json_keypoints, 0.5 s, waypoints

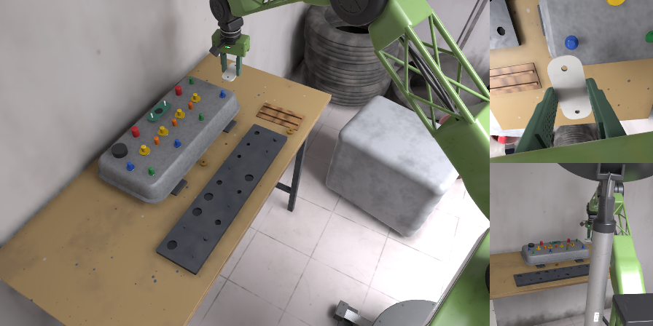R 1051 -47 151, 0 0 -100, 92 39 0, 40. Camera 302 666 933, 44 -46 -77, -72 -70 0
{"arm": {"points": [1050.4, -46.7, 270.7, 1023.2, -58.6, 150.6, 1078.8, -34.9, 150.8]}}

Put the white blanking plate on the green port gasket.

{"arm": {"points": [1101.8, 124.8, 281.4, 1078.1, 117.9, 161.3, 1126.4, 133.1, 161.5]}}
